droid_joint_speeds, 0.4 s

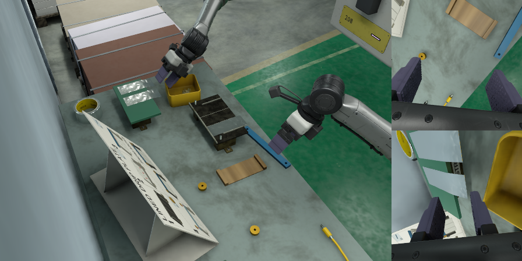R joints 75 42 -91 86 -140 51 -27, 696 -256 973, 70 1 -71, -71 -1 -70, 39. L joints 55 46 -43 112 -115 94 -20, 544 242 1081, 34 -20 -92, -89 -38 -25, 94. Torso joints 386. Base. Camera 1030 737 1806, -29 -63 -72, -90 43 -1

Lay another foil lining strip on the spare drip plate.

[-0.05, -0.12, -0.01, -0.25, 0.01, -0.13, -0.07, 0.59, 0.00, 0.00, 0.00, 0.00, 0.00, 0.00, 0.00, 0.00, 0.000, 0.000, 0.000, 0.000]
